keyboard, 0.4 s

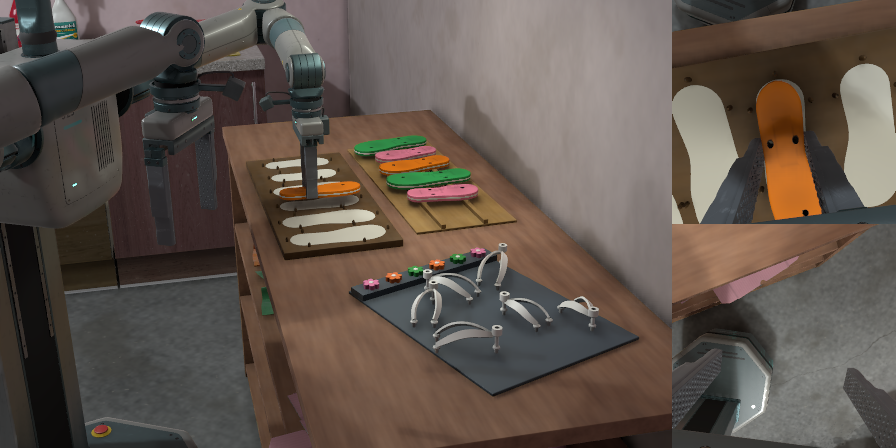R -230 503 1252, 0 100 0, -31 0 -95, 128. L -78 699 1894, 0 100 0, -19 0 98, 42. Base. Camera 753, -1 38 92, 100 3 0

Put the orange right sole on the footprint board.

L> a1 f11 w1 x3
